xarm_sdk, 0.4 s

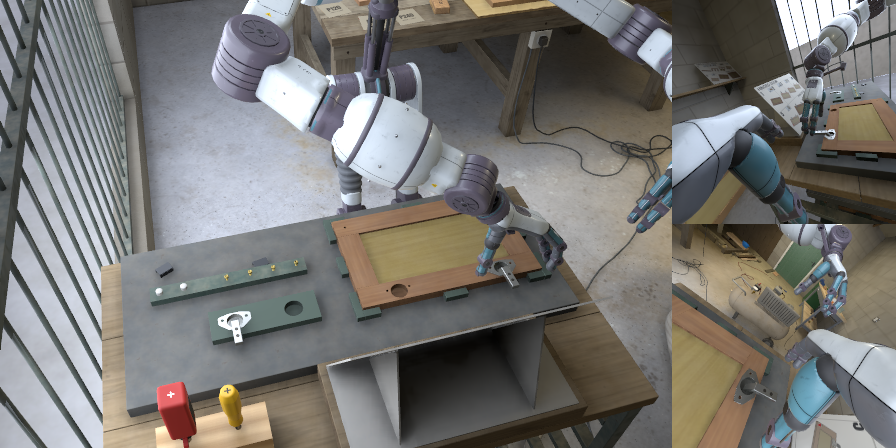R 721 41 117, 18 2 -98, 10 99 4, 119, tips 21 -13 152, 30 130 153, 6 126 154. L 712 318 191, -4 -42 -91, -55 76 -33, 119, tips 21 14 152, 30 -130 154, 6 -130 154. Base. Camera 1407 -522 1078, -67 18 -72, 26 96 0
right.set_servo_cartesian([721.5, 41.2, 117.1, 177.9, 10.2, 174.0])
right.set_gripper_position(850)
right.move_thumb(21.2, -13.2, 151.8)
right.move_index(29.6, 129.9, 153.4)
right.move_middle(5.6, 126.2, 154.4)
left.set_servo_cartesian([712.3, 318.1, 190.7, -159.9, -15.3, -149.6])
left.set_gripper_position(850)
left.move_thumb(21.4, 13.5, 151.9)
left.move_index(29.9, -129.6, 153.6)
left.move_middle(5.8, -130.1, 154.5)
base.move(0.0, 0.0, 0.0)

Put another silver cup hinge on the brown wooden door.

right.set_servo_cartesian([722.0, 38.9, 124.0, 177.9, 10.2, 174.0])
right.set_gripper_position(779)
right.move_thumb(21.2, -3.4, 152.7)
right.move_index(29.5, 122.0, 154.4)
right.move_middle(5.5, 123.8, 153.8)
left.set_servo_cartesian([712.3, 318.1, 190.6, -159.9, -15.3, -149.6])
left.move_thumb(21.3, 13.5, 151.9)
left.move_index(30.0, -129.6, 153.6)
base.move(0.0, -0.1, 0.0)
